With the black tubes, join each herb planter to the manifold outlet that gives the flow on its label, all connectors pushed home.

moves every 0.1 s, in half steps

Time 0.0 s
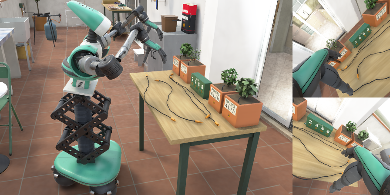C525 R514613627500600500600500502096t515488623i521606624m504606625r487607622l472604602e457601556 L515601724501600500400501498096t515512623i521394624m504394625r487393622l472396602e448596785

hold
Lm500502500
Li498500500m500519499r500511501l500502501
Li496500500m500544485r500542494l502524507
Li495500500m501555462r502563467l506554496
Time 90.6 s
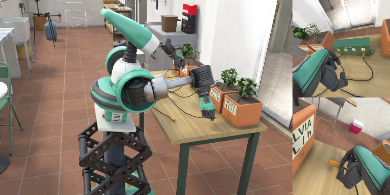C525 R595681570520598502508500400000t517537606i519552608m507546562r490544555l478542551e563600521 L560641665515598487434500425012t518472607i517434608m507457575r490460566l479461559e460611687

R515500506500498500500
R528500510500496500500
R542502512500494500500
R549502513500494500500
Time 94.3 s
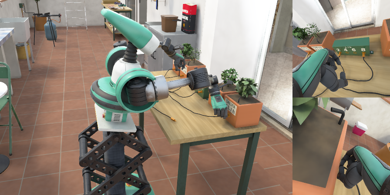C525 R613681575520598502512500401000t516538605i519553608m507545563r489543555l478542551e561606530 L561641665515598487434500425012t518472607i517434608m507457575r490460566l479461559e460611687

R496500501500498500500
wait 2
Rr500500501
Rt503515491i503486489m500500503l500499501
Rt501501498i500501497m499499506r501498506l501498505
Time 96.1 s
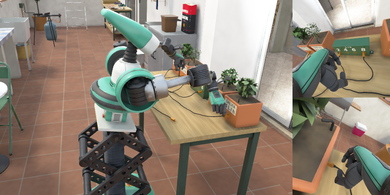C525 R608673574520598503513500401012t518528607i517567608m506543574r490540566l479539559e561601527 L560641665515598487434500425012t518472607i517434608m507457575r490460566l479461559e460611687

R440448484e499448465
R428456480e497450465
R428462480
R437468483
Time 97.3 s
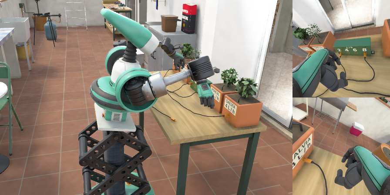C525 R590662573520598503513501401012t518528607i517567608m506543574r490540566l479539559e560589520 L560640667515598488434501425012t518472607i517434608m507457575r490460566l479461559e459611689

B502539501
B503548501
B503553501
B503556502
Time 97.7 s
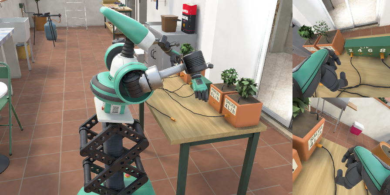C525 R587662595520598503513500401012t518528607i517567608m506543574r490540566l479539559e557589539 L556641689515598487434500425012t518472607i517434608m507457575r490460566l479461559e455611708

B503555502
B503552501
B503547501
B502540501
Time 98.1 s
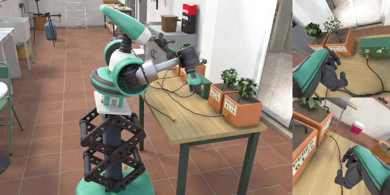C525 R582662617520598502514500401012t518528607i517567608m506543574r490540566l479539559e553589561 L551641711515598487435500424012t518472607i517434608m507457575r490460566l479461559e451611730

B502530501
B501518501
hold
hold
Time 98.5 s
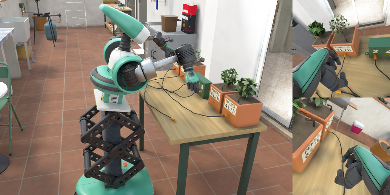C525 R581662624520598502514500401012t518528607i517567608m506543574r490540566l479539559e551589570 L550641718515598487435500424012t518472607i517434608m507457575r490460566l479461559e449611738

hold
hold
hold
hold
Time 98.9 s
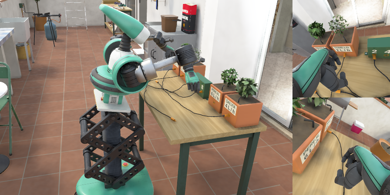C525 R581662623520598503514500401012t518528607i517567608m506543574r490540566l479539559e551589569 L550641717515598487435500424012t518472607i517434608m507457575r490460566l479461559e449611738

hold
hold
hold
hold
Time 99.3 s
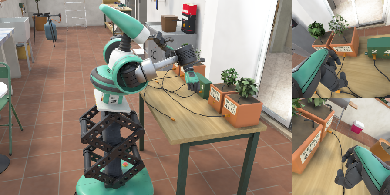C525 R581662623520598503514500401012t518528607i517567608m506543574r490540566l479539559e551589570 L550641717515598487435500424012t518472607i517434608m507457575r490460566l479461559e449611738

R489504491500508500500
R477506482500518500500
R463508470500526500500
R455510464500532500500
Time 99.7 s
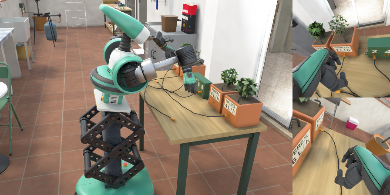C525 R576663618520598500500500400012t518528607i517567608m506543574r490540566l479539559e552589568 L550641717515598487435500424012t518472607i517434608m507457575r490460566l479461559e449611738

R448512458498538501500e497486484 Le500500500
R448514456498540501500e494480483
R446512457500540500500e497486478
R446514457500540500500
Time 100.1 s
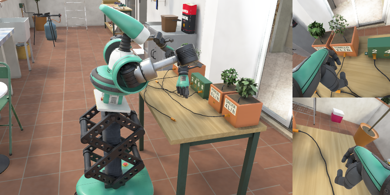C525 R565666609520598495472500404012t518528607i517567608m506543574r490540566l479539559e551587563 L550641717515598487435500424012t518472607i517434608m507457575r490460566l479461559e449612738

R448512456498540501500
R446514457498540501500
R446512459500540500500
R448512458500540500500
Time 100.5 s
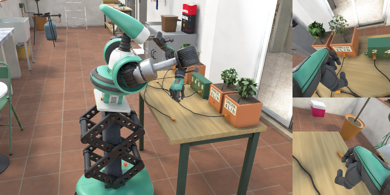C525 R553668600518598489446500416012t518528607i517567608m506543574r490540566l479539559e552587556 L550641717515598487435500424012t518472607i517434608m507457575r490460566l479461559e449611738

R448512456500540500500
R448514456499540503500
R448518458499538503500e498516450
R452526463500536500500e498520450
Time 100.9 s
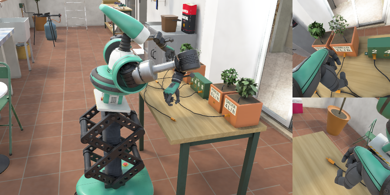C525 R542671591514598484424500435012t518528607i517567608m506543574r490540566l479539559e551589545 L550641717515598487435500424012t518472607i517434608m507457575r490460566l479461559e449611738

R465544471500528500500
R477558480500518500500
R489558491
R497544497
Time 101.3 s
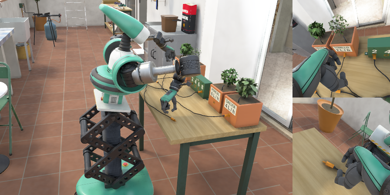C525 R538682588512598483417500444012t518528607i517567608m506543574r490540566l479539559e552595541 L550641717515598487435500424012t518472607i517434608m507457575r490460566l479461559e449611738

R500524500501500502500
hold
R500502500
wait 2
R501504497
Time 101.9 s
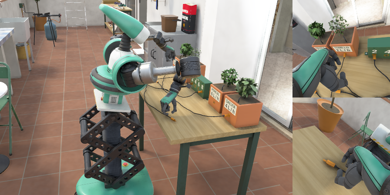C525 R538684588511598483417500444012t518528607i517567608m506543574r490540566l479539559e553596542 L550641717515598487435500424012t518472607i517434608m507457575r490460566l479461559e449611738

R504506494500502500500
R506508492
R506508492499502498500
R506508492499502498500
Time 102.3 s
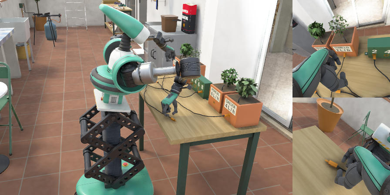C525 R539686586512598482417500445012t518528607i517567608m506543574r490540566l479539559e553597541 L550641717515598487435500424012t518472607i517434608m507457575r490460566l479461559e449611738

R504508492500502500500
R503510495
R501512497
R500512500
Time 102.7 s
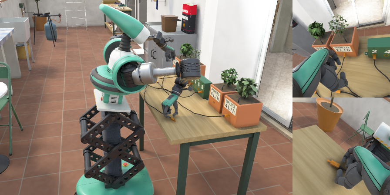C525 R540688585511598482416500446012t518528607i517567608m506543574r490540566l479539559e553598540 L550641717515598487435500424012t518472607i517434608m507457575r490460566l479461559e449611738

R500512500
R500512500
R500512500
R500514500
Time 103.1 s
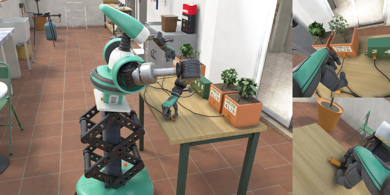C525 R540690585511598482416500445012t518528607i517567608m506543574r490540566l479539559e553599541 L550641717515598487435500424012t518472607i517434608m507457575r490460566l479461559e449611738

R500514500
R498512501
R500500500
R499500498
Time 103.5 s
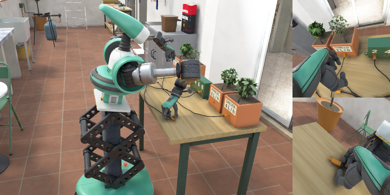C525 R540691585512598482416500445012t518528606i517567608m506543574r490540566l479539559e553600541 L550641717515598487435500424012t518472607i517434608m507457575r490460566l479461559e449611738

hold
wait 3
R500504500t500502500i501498500
Rt500505500i501495500
R500506500
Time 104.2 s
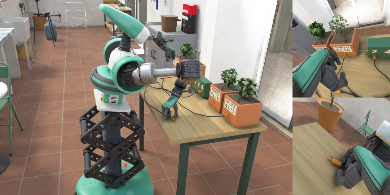C525 R540691585512598482416500445010t518529606i518565608m506543574r490540566l479539559e553600541 L550641717515598487435500424012t518472607i517434608m507457575r490460566l479461559e449611738

Ri500495500
Ri500495500
R497504499i500495500
Rt500502500i501495500
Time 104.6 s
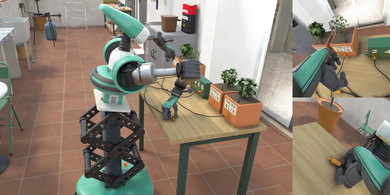C525 R540691585512598482416500445003t518533606i518559608m506543574r490540566l479539559e553600541 L550641717515598487435500424012t518472607i517434608m507457575r490460566l479461559e449611738

Rt500503500i501495500
Rt500504500i501495500
Ri500498500
Rt500504498i500496497r500500499
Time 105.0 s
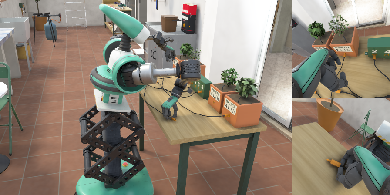C525 R540691585511598482416500445000t518535606i519555608m506543574r490540566l479539559e553600541 L550641717515598487435500424012t518472607i517434608m507457575r490460566l479461559e449611738

Rt501513493i502488492m500500497r500500497l500501498
Rt502521486i504480485l501500497
Rt503522486i505480485m500500497r500500497l501500497
Rt503520488i504482488m500500497r500500497l501501498
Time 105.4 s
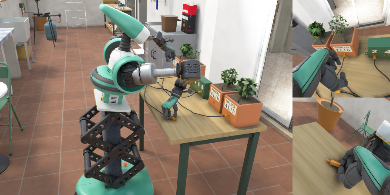C525 R540691585511598482416500445000t518537605i520553606m506543571r490540563l479539557e553600541 L550641717515598487435500424012t518472607i517434608m507457575r490460566l479461559e449611738

Rt502515491i503486491m500500497l501500498
Rt501511494i502489494m500500497r500500497l500500498
R500500500t501510495i502491495m500500497l500500498
R500482500500498500500m500500497r500501497l500500498
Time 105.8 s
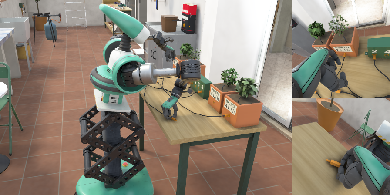C525 R540691585511598482416500445000t518536605i519553607m506543567r490540560l479540554e553600541 L550641717515598487435500424012t518472607i517434608m507457575r490460566l479461559e449611738

R503460501500492500500i502490495m500500497r500501497l500501498
R511440507500484500500m500500497l500501498
R519436513500474500500m500501498r500501498
R528454520500468500500l500501499
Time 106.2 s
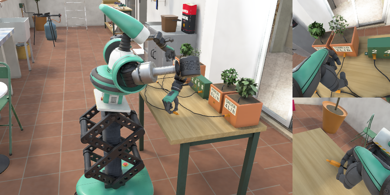C525 R542680587513598484423500436000t518536606i519553607m506544563r490541557l478541552e552594541 L550641717515598487435500424012t518472607i517434608m507457575r490460566l479461559e449611738

R535478529500464500500m500501499r500501499
R540492531500462500500r499502499
R542496530500462500500t501512493i502489493
R542498530500462500500t501511494i502490494
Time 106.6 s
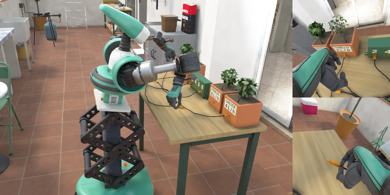C525 R550676593517598488442500418000t517536606i519553607m506545563r490543556l478541551e553593548 L550641717515598487435500424012t518472607i517434608m507457575r490460566l479461559e449611738

R540498531500462500500
R540496531500462500500t502512494i502489493e500490532
R540496531500462500500t502511494i502490494e499488528
R540496531500462500500e499494528
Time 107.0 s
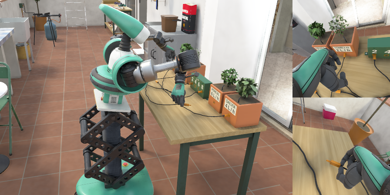C525 R559675600519598493467500406000t517536606i519553607m506545562r490543556l478541551e553591555 L550641717515598487435500424012t518472607i517434608m507457575r490460566l479461559e449611738

R539496529500462500500i502490494e499494521
R542494530502462499500
R541500529502462499500
R545508529502466499500
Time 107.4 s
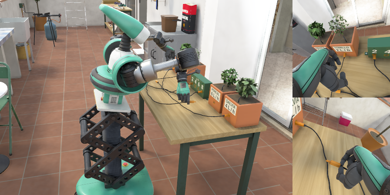C525 R568674606520598499494500400000t517536606i520553607m506545562r490543556l478541551e553591559 L550641717515598487435500424012t518472607i517434608m507457575r490460566l479461559e449611738

R549522528500472500500t502513493i502488492
R552534523500482500500t502512494i502489493
R552538517t502515492i502487492
R548526512t502517490i503485490
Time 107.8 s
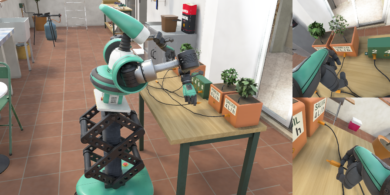C525 R578680611519598501508500400000t517536606i519553607m506545562r490543556l478541551e554595564 L550641717515598487435500424012t518472607i517434608m507457575r490460566l479461559e449611738

R539510510t503519488i504483488
R523502505t503518489
Rt502514493i502487492m500501499r500501499l500501499
Rt502511495i502490495
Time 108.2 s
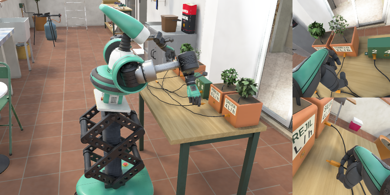C525 R584681612519598501508500400000t517537606i519553607m506545562r490543556l478542551e554597566 L550641717515598487435500424012t518472607i517434608m507457575r490460566l479461559e449611738

R500500500i502490494
R503500501i502489494m500500501
R514502504500498500500
R528502508501496502500
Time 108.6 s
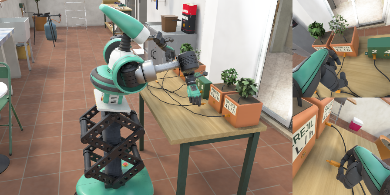C525 R585681613519598501509500400000t517536606i519553608m506546562r490544555l478542550e554597566 L550641717515598487435500424012t518472607i517434608m507457575r490460566l479461559e449611738

R539502510501494502500
R542502512
R539502508
R530502507
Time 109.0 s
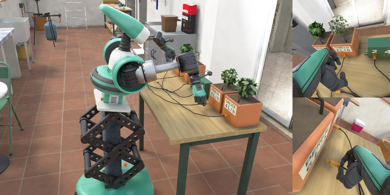C525 R593681615518598502511500401000t517536607i519553608m506545562r490544555l478542550e554599569 L550641717515598487435500424012t518472607i517434608m507457575r490460566l479461559e449611738

R516502505r500499501l501499501
hold
R502500499
hold
hold
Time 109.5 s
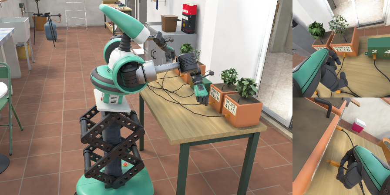C525 R595681616518598502512500401000t517536607i519553608m506545562r490543556l478542551e554600570 L550641717515598487435500424012t518472607i517434608m507457575r490460566l479461559e449611738

R507500502
R514500504
R516500505500498500500
R515502506
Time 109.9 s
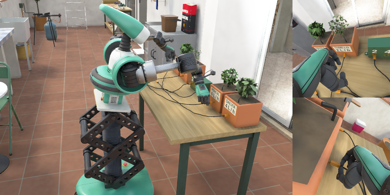C525 R598681616518598502512500401000t517536607i519553608m506545562r490543556l478542551e554600571 L550641717515598487435500424012t518472607i517434608m507457575r490460566l479461559e449611738

R512502504
R509502501
hold
hold
Rt502514492i503487491
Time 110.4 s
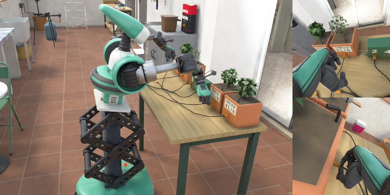C525 R600681617519598502512500401000t517536606i519553608m506545562r490543556l478542551e554601572 L550641717515598487435500424012t518472607i517434608m507457575r490460566l479461559e449611738

Rt502517490i503485489
R503500501t503520488i504482487
R507502502t504522486i505481485
R509502501t504523484i505479483
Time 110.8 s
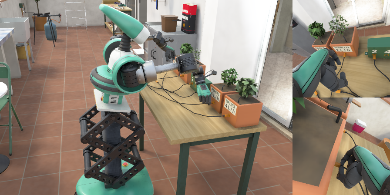C525 R600681617519598502512500401000t517537606i519553608m506546563r490543556l478542551e554601572 L550641717515598487435500424012t518472607i517434608m507457575r490460566l479461559e449611738

R509504501e502512499
R511502501i505479484e503516497
R513502502
R513502502
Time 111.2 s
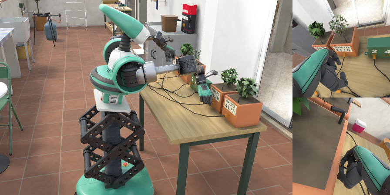C525 R602681617518598502512500401000t516538606i519553608m506546563r490543556l478542551e554603572 L549641717515598487435500424012t518472607i517434608m507457575r490460566l479461559e449611738

R511502503
R511502503
hold
R509500501
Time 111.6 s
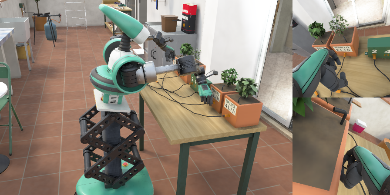C525 R602681617519598502512500401000t516538606i519553608m506546563r490543556l478542551e554604572 L549641717515598487435500424012t518472607i517434608m507457575r490460566l479461559e449611738

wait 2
R511502503
R514502504
R514502504
R512502504
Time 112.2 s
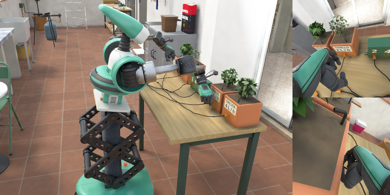C525 R602681617519598502512500401000t515538605i519553608m506546563r490543556l478542551e554604573 L549641717516598487435500424012t518472607i517434608m507457575r490460566l479461559e449611738

R508502504
R503502501
R498502501
R494502502
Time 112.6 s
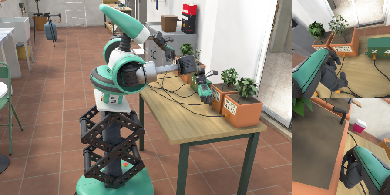C525 R602681617519598502512500401000t516538605i519553608m506546563r490543556l478542551e554604572 L550641717515598487435500424012t518472607i517434608m507457575r490460566l479461559e449611738

hold
hold
hold
Rt504520487i504481485m500499501
Rt503509495i502493494m500501503r500499502l501498502
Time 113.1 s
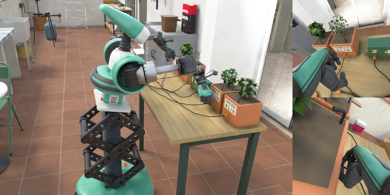C525 R602681617519598502512500401000t517538606i519553608m506545563r490543556l478541551e554604572 L550641717515598487435500424012t518472607i517434608m507457575r490460566l479461559e449611738

Rt501496501i499508499m500497507r500498507l501498506
Rt501490501i498513500m500500508r500498506l500499505
Rt499489501i496513500l500499503
Rt500492501i498508500m500500505r500500502l500500502
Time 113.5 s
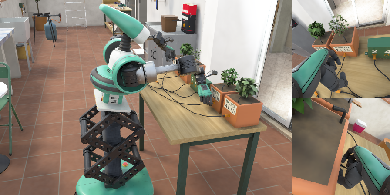C525 R602681618518598502512500401012t517528606i518566608m506545571r490540562l478539557e554604572 L550641717515598487435500424012t518472607i517434608m507457575r490460566l479461559e449611738

Rt500498500i499502500r500500502
Ri500499500r500500502l501500502
Rr500500502
Rr500500502l500500502
R497492499l500500501
R493476498
